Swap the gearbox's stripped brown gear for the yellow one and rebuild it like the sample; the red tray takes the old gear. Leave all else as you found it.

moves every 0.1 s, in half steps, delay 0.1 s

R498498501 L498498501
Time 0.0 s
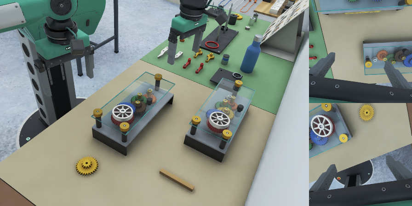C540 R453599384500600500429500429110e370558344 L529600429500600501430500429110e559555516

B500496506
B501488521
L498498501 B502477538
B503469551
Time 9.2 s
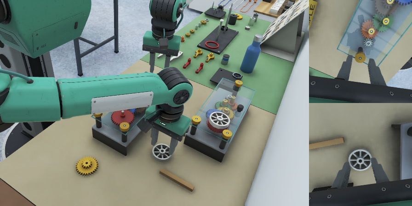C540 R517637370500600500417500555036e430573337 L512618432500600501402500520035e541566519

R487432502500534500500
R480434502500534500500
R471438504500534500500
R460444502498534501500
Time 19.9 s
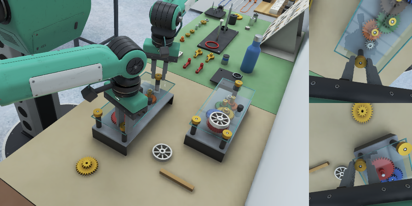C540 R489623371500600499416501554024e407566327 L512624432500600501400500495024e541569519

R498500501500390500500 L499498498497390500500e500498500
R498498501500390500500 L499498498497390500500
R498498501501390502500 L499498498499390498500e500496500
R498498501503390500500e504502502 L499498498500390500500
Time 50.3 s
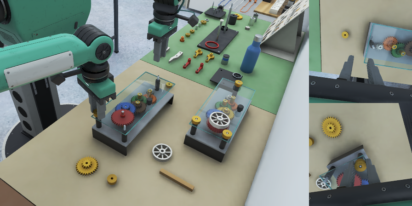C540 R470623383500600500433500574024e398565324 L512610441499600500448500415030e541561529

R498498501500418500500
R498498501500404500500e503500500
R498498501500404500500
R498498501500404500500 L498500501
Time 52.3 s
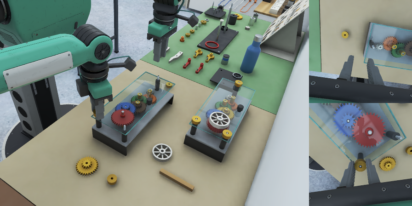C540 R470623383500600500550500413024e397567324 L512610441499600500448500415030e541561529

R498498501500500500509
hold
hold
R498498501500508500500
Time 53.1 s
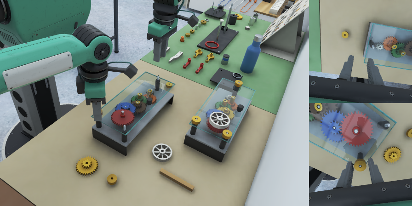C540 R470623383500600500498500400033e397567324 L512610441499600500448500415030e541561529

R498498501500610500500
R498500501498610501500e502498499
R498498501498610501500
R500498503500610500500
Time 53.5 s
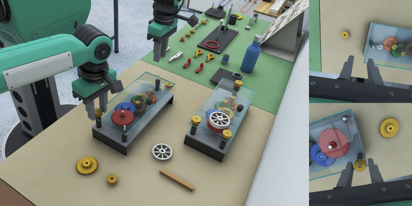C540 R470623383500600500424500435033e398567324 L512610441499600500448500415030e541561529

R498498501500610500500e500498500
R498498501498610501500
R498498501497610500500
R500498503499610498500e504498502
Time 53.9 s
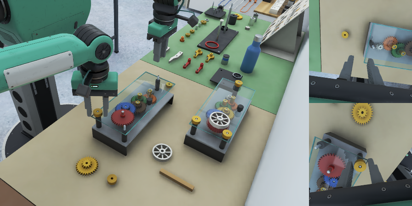C540 R470623383500600499400500502033e398566324 L512610441499600500448500415030e541561529

R498498501500610500500
R498498501500610500500e500494500
R498498501500610500500
R498498501498608501500
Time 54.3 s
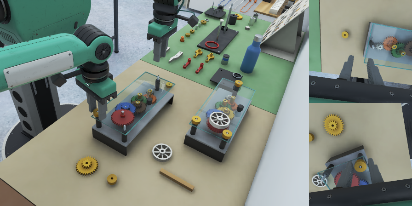C540 R470623383500600500434500575033e398565324 L512610441499600500448500415030e541561529

R498500501498610501500
R500498503499610498500e500496500
R500498503499610498500
R498498501498610501500
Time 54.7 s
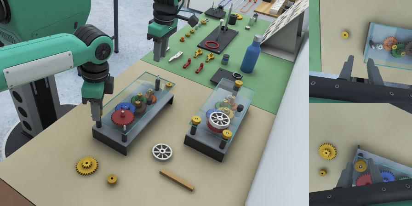C540 R470623383500600500511500599033e397565324 L512610441499600500448500415030e541561529

R498500501498610501500e503494500
R500498503500610500500
R500498503500610500500
R498498501498610501500
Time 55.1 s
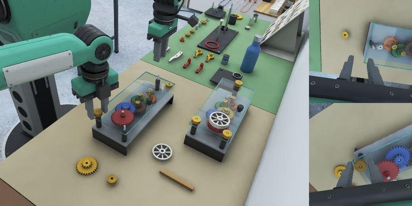C540 R470623383500600501581500559033e397564324 L512610441499600500448500415030e541561529

R498498501498610501500e503496500
R498498501500608500500
R498498501500608500500
R498500501500602500500e501492502
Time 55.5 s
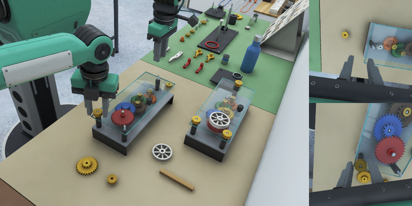C540 R470623383500600501598500480033e397564324 L512610441499600500448500415030e541561529

R500498503498564501500
R500498503498522501500
R498498501500504500500
R498498501500500500467
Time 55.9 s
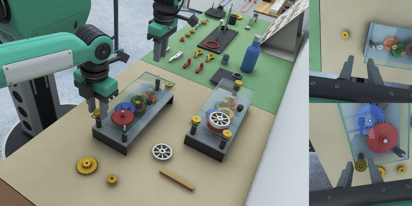C540 R470623383500600500583500444033e397562324 L512610442499600500448500415030e541561529

R498498501
hold
hold
R498498501500492500500
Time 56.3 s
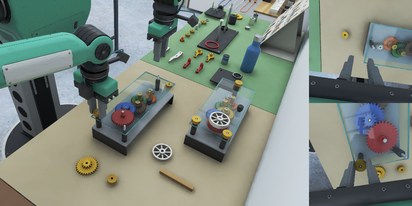C540 R470623383500600500583500444024e397562324 L512610441499600500448500415030e541561529

R498498501500454500500
R498498501502412499500
R498498501502394499500
R498498501500392500500
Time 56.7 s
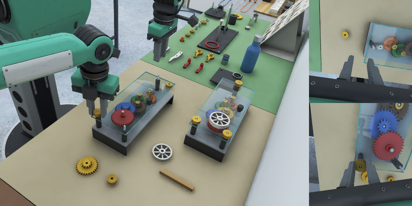C540 R470623383500600501599500485024e397563324 L512610441499600500448500415030e541561529

R498498501500390500500e507500503
R498498501500390500500
R498498501502390499500
R498498501502390499500e504502502
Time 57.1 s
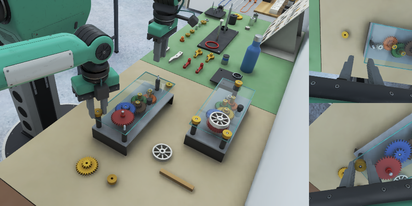C540 R470623383499600500578500563024e398564324 L512610442499600500448500415030e541561529

R498498501502390499500
R498498501500390500500
R498498501502390499500
R498498501502390499500e500502500
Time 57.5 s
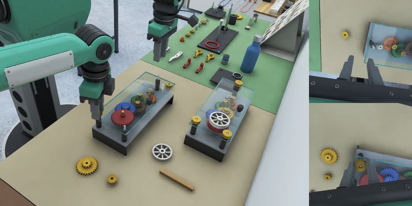C540 R470623383499600500495500600024e398565324 L512610441499600500448500415030e541561529

R498498501502390499500
R498498501502390499500
R498498501502390499500e500504500
R498498501500390500500
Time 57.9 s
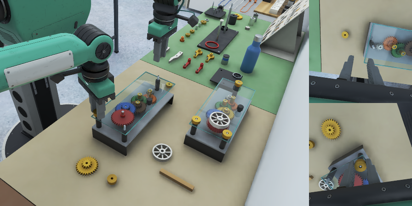C540 R470623383500600499423500564024e398566324 L512610441499600500448500415030e541561529

R498498501500390500500
R498498501500390500500e504502502
R498498501500390500500
R498498501501390502500
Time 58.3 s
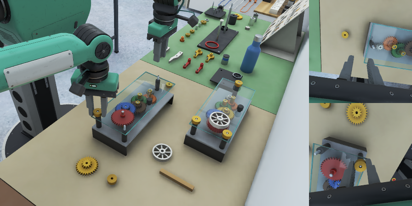C540 R470623383500600499401500486024e398566324 L512610442499600500448500415030e541561529

R498498501501390502500e503502500
R498498501500390500500
R498498501500390500500
R498498501500390500500e500500500
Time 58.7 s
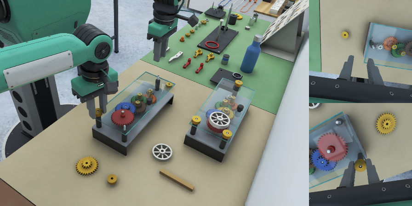C540 R470623383501600499444500417024e397567324 L512610441499600500448500415030e541561529

R498498501502390499500
R498498501502390499500
R498498501500390500500
R498498501500398500500e503500500
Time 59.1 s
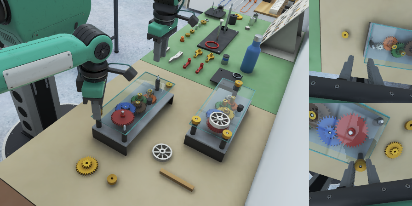C540 R470623383501600500524500403024e397568324 L512610441499600500448500415030e541561529

R498498501500436500500
hold
R498498501500496500500
hold
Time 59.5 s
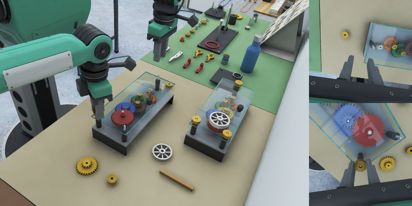C540 R470623383501600500550500413024e397567324 L512610441499600500448500415030e541561529

hold
R498498501500500500510
R498498501500500500509
hold
hold
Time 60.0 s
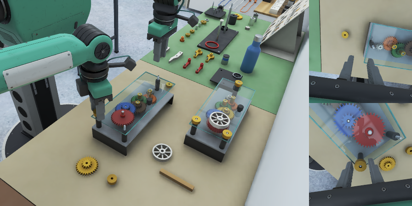C540 R470623383501600500550500414033e397567324 L512610441499600500448500415030e541561529

R500498503500508500500
R500498503500546500500
R498498501500588500500
R498498501500606500500e500494500
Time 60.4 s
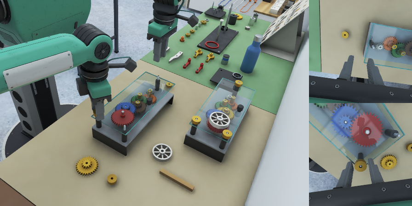C540 R470623383501600500528500404033e397568324 L512610441499600500448500415030e541561529

R498498501500610500500
R498498501500610500500
R498500501500610500500
R498500501498610501500e506498501
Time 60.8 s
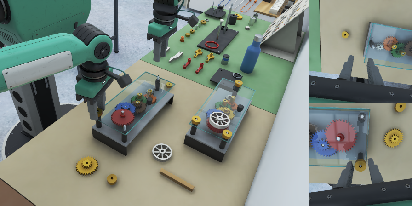C540 R470623383501600500448500414033e397567324 L512610441499600500448500415030e541561529

R498498501498610501500
R500498503500610500500
R498500501500610500500e500496500
R498498501500610500500
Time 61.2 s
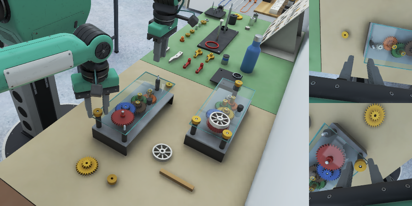C540 R470623383500600500404500471033e398567324 L512610441499600500448500415030e541561529

R500496503500610500500
R500498503498610501500
R498498501498610501500e503494500
R498498501497610500500
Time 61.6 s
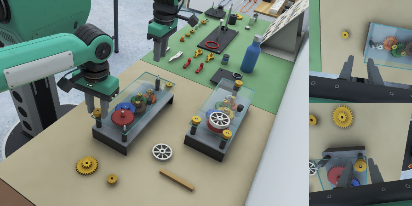C540 R470623383499600500420499560033e398565324 L512610441499600500448500415030e541561529

R498498501499610498500
R498500501500610500500
R498498501500610500500e500494500
R500498503498610501500
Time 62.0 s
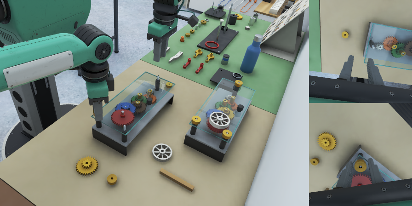C540 R470623383499600500491500600033e397565324 L512610441499600500448500415030e541561529

R500498503498610501500
R498500501498610501500
R498498501498610501500e500492500
R498498501500608500500
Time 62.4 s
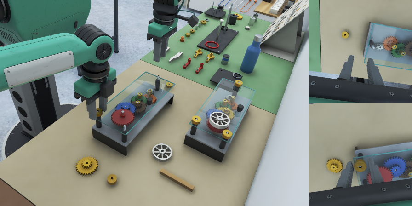C540 R470623383499600500559500580033e398565324 L512610441499600500448500415030e541561529

R498496501499608498500
R498498501498610501500
R500498503498610501500e506498501
R500498503500610500500
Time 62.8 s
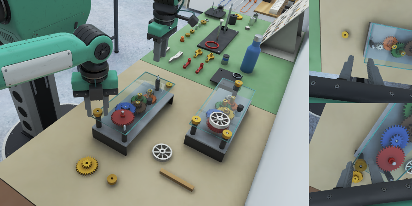C540 R470623383500600501599500511033e397564324 L512610441499600500448500415030e541561529

R498498501500602500500e501494502
R498500501500564500500
hold
R498498501500504500500
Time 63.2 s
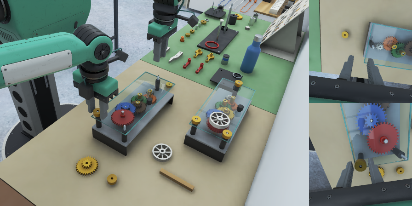C540 R470623383500600501584500445033e397563324 L512610441499600500448500415030e541561529

R498498501498500501467
hold
R498498501500500500500
hold
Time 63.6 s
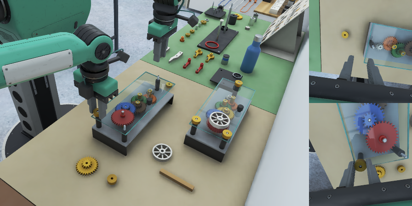C540 R470623383500600500583500444024e397563324 L512610441499600500448500415030e541561529

R498498501500492500500
R498498501500454500500
R498498501502412499500
R498498501502394499500e500502500
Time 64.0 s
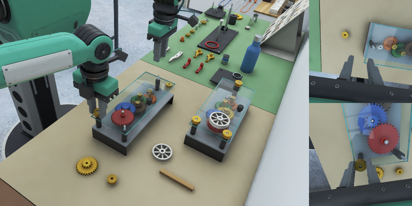C540 R470623383500600500590500457024e397563324 L512610441499600500448500415030e541561529

R498498501500390500500
R498498501500390500500
R498498501500390500500
R498498501500390500500e502504499
